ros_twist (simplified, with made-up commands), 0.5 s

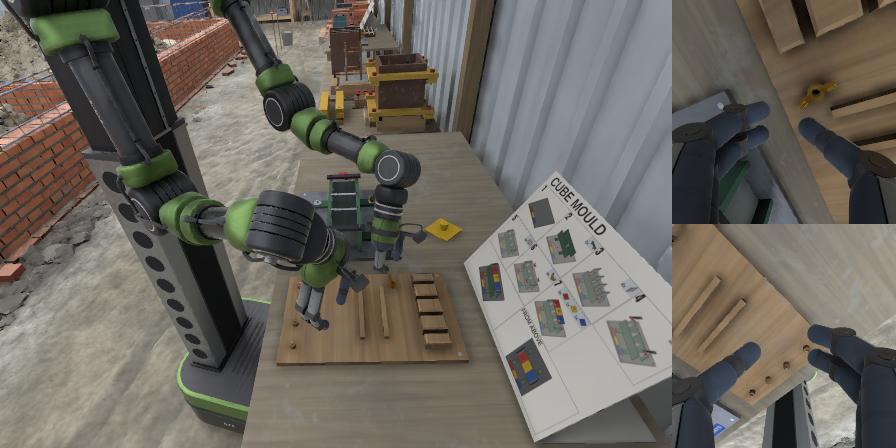R 494 -324 1013, 0 0 -100, -42 -91 0, 39, tips 0 -29 145, 12 28 147, -12 28 146. L 562 -83 916, 4 19 -98, -24 -95 -20, 24, tips 0 21 145, 12 -20 147, -12 -20 147. Base. Camera 637 -702 1500, -25 76 -60, 96 27 -6

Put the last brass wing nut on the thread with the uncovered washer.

right_twist: {linear: {x: 0.000, y: 0.001, z: 0.001}, angular: {x: 0.00, y: 0.00, z: 0.00}}
right_gripper: {position: 0.039}
right_thumb: {thumb_x: 0.000, thumb_y: 0.000, thumb_z: 0.000}
right_index: {index_x: 0.000, index_y: 0.000, index_z: 0.000}
right_middle: {middle_x: 0.000, middle_y: 0.000, middle_z: 0.000}
left_twist: {linear: {x: 0.001, y: -0.005, z: 0.000}, angular: {x: -0.01, y: 0.00, z: 0.00}}
left_gripper: {position: 0.024}
left_thumb: {thumb_x: 0.000, thumb_y: 0.000, thumb_z: 0.000}
left_index: {index_x: 0.000, index_y: 0.000, index_z: 0.000}
left_middle: {middle_x: 0.000, middle_y: 0.000, middle_z: 0.000}
cmd_vel: {linear: {x: 0.000, y: 0.000}, angular: {z: 0.000}}
